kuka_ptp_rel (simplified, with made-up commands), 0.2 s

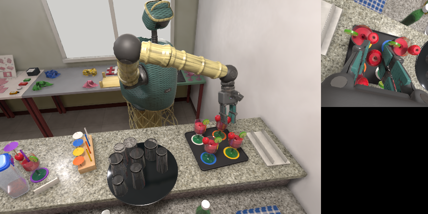R joints 135 20 58 109 -76 -71 100, 713 1 1327, 36 -16 -92, -39 -92 1, 31. Torso joints 809. Base. Camera 1094 -667 1954, -66 44 -61, 57 82 -2

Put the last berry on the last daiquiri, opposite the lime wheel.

PTP_REL {A1 2.20, A2 3.64, A3 -0.63, A4 6.82, A5 -1.16, A6 0.84, A7 2.45}
GRIP(29.7)
